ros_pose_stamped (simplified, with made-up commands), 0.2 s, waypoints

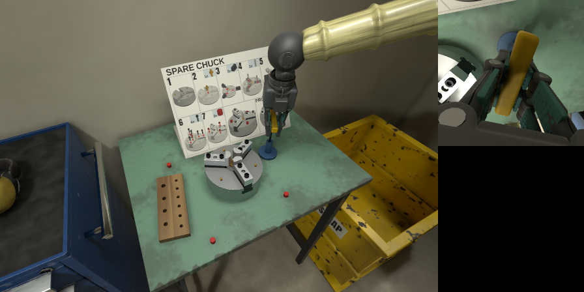R 666 -343 130, 3 -1 -100, -59 -81 0, 16. Camera 297 52 582, 61 -34 -71, -52 -85 -4
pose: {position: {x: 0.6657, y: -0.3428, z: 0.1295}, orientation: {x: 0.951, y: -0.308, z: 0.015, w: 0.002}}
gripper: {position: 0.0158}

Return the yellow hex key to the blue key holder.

pose: {position: {x: 0.6653, y: -0.3423, z: 0.1182}, orientation: {x: 0.949, y: -0.314, z: 0.016, w: -0.001}}
gripper: {position: 0.0004}
